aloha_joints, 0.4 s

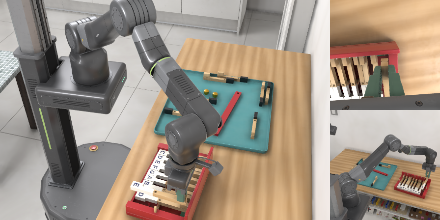R joints 44 65 42 0 73 -36, 517 -536 127, 0 0 -100, -15 -99 0, 11. Torso joints 483. Base. Camera 610 -1197 965, -16 76 -63, 98 20 -1
[0.772, 1.141, 0.733, -0.001, 1.267, -0.623, 0.10, 0.483, 0.000, 0.000, 0.000]

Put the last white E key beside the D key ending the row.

[0.772, 1.173, 0.743, -0.001, 1.225, -0.623, 0.00, 0.483, 0.000, 0.000, 0.000]
